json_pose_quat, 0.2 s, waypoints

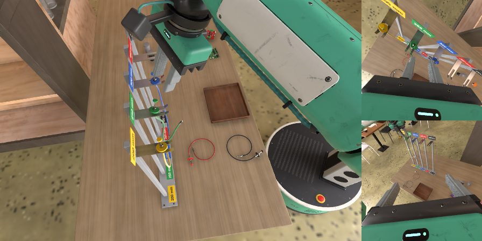R 573 -74 668, 20 83 -52, 97 -25 -1, 110. L 603 519 511, 31 22 -93, 86 -49 17, 31. Camera 415 732 829, 30 -39 -87, -87 -49 -8
{"right": {"position": [0.573, -0.074, 0.668], "rotation": [0.303, -0.690, -0.534, -0.383], "gripper": 0.110}, "left": {"position": [0.603, 0.519, 0.511], "rotation": [0.017, -0.841, -0.506, -0.192], "gripper": 0.031}}

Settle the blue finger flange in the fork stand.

{"right": {"position": [0.572, -0.074, 0.668]}, "left": {"position": [0.604, 0.505, 0.508], "rotation": [0.035, -0.855, -0.454, -0.247]}}
